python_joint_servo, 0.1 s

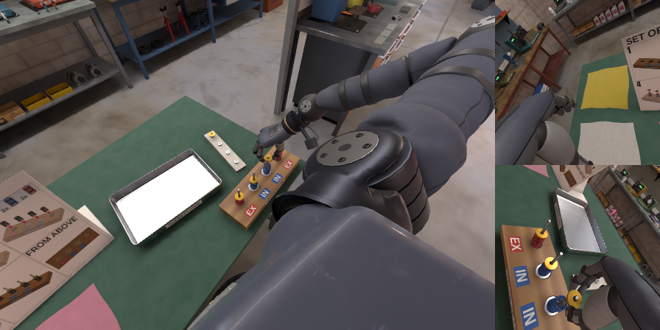R joints 47 106 -89 119 125 -22 -67, 311 -421 125, 1 -2 -100, 72 70 -1, 22, tips 14 27 124, 24 63 125, 6 65 126, -10 43 57, -21 41 52. L joints 76 112 -69 119 72 -68 47, 370 560 341, 0 0 -100, -82 -57 0, 96, tips 15 12 123, 21 -106 124, 4 -106 125, -13 -107 122, -28 -104 102. Torso joints 825. Base. Head -50 55. Camera 96 -55 676, 37 -44 -82, -77 -64 0
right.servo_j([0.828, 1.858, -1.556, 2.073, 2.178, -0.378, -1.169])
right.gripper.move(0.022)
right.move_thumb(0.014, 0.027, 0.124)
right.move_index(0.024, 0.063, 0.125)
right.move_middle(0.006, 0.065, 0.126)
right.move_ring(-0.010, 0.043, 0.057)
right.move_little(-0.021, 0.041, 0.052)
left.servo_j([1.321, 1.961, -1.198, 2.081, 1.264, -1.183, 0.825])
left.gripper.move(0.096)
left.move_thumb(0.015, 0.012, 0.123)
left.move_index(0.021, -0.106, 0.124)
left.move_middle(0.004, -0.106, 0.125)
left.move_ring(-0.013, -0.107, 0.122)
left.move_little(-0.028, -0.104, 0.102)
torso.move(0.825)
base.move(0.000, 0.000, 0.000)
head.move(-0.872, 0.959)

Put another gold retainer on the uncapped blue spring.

right.servo_j([0.829, 1.845, -1.572, 2.063, 2.183, -0.365, -1.182])
right.gripper.move(0.007)
right.move_thumb(0.015, 0.035, 0.123)
right.move_index(0.023, 0.059, 0.124)
right.move_middle(0.007, 0.061, 0.124)
right.move_ring(-0.011, 0.042, 0.058)
